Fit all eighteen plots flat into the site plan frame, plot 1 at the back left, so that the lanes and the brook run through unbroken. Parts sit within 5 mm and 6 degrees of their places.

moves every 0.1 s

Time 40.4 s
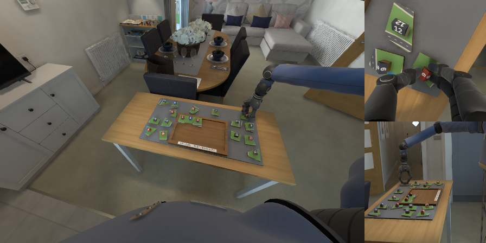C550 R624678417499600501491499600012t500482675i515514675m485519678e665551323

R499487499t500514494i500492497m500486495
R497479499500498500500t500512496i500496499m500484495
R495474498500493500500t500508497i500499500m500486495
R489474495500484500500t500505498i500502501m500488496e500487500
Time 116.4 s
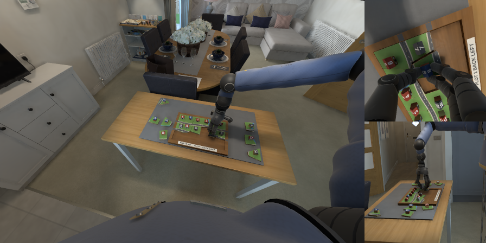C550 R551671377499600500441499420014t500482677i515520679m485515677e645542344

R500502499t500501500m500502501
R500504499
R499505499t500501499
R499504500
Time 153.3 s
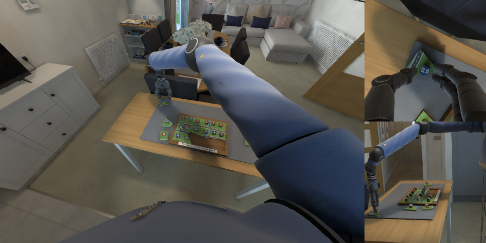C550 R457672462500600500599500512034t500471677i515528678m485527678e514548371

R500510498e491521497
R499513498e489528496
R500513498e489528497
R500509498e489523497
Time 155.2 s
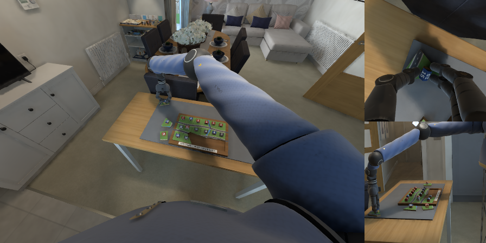C550 R456679462500600500599500512022t500477677i515521678m485522678e513557371

Rt500507498i500494498m500494498
Rt500514495i500489496m500489496
R500498498t500515494i500488496m500488496
R500493498t500512495m500488496
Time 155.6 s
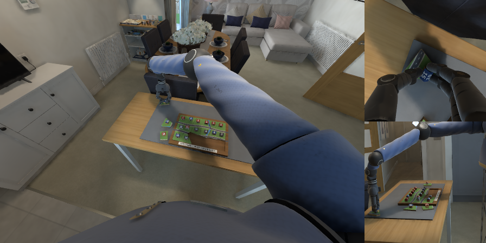C550 R456679462500600500599500512010t500483675i515512676m485520678e513557371

R501487498t500510496i500496499
R501479497500501501500t500506498i500500501m500491497
R502474495499502501500t500503499i500502501m500493498
R508472488500505500500
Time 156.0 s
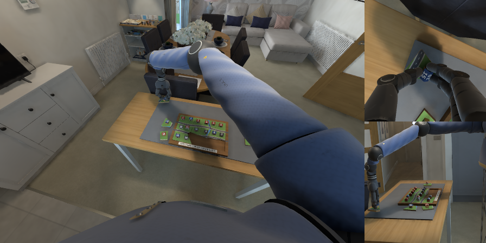C550 R457672461499600500599501510011t500483675i515512676m485520678e517551372

R513475477500509500500t500502500i500502501m500494499
R520481467501514501500i500502500m500493498
R524489460501517501500t500503499i500501500m500492498
R528494454501519501500t500504499i500499500m500494499
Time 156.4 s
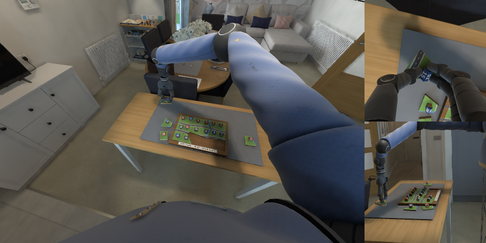C550 R465664447499600503599501489013t500481676i515514677m485519678e541540376

R529497450501521501500i500499500
R530498447501523501500t500503499
R530499446501524500500t500502499i500501500m500495498
R530500446501524500500t500501500m500496499
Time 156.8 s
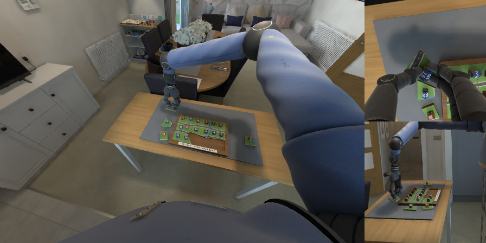C550 R478663426499600507590504457014t500481676i515514677m485519678e568538376

R530500446501523500500t500501500i500502501m500497499
R531500446501523499500t500501500e541502493
R531500446501523499500
R530500446501524499500i500501500e527490493
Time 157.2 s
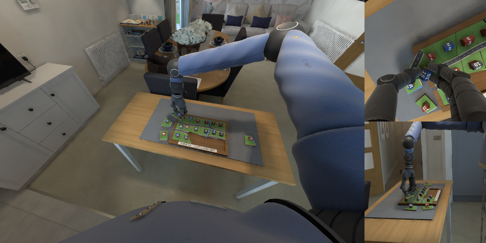C550 R491663404501599510571506430016t500480677i515516678m485519678e586538374

R530499447501524498500m500498499e520484494
R530499447501523498500t500501499i500501500e519491494
R530501446501523498500e516490494
R531500448501523498500e510483494
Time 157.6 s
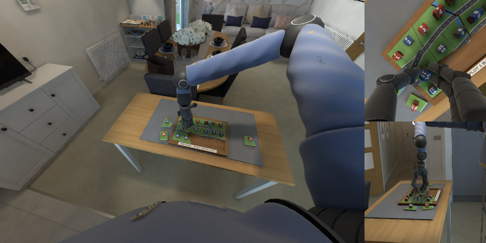C550 R504664383507599512544508410016t500479676i515516678m485519678e595534371

R529500450501522498500t500503499i500499499m500497499e508488495
R524504457500519498500t500505499i500498499m500495499e508500497
R519509466500515498500t500506498i500497499m500494498
R513513478499510498500
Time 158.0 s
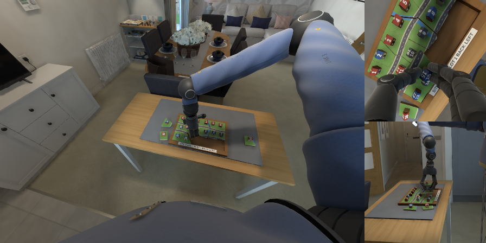C550 R513666368511599512522509403014t500481676i515515677m485519678e598531370

R506515487499505499500t500504499
R502514494500502499500t500503499m500495498
R500511497500501499500t500502499i500501500
R499506499m500496499
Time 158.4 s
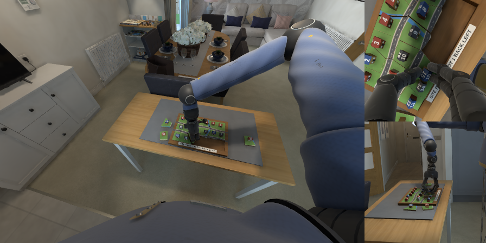C550 R515672365513599510517508402014t500480676i515514677m485519678e598536370

R499501499m500497499
Rm500496499
Rt500504499i500499500m500494498
Rt500505499i500498500
hold
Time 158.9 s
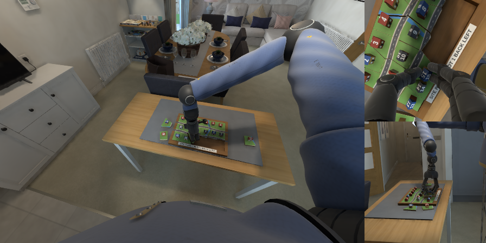C550 R515673365513599510517508402014t500481676i515514677m485519678e598536371

hold
R498499500t500503499i500501500m500495499
Rt500502499m500496499
R498498500t500501499i500502500
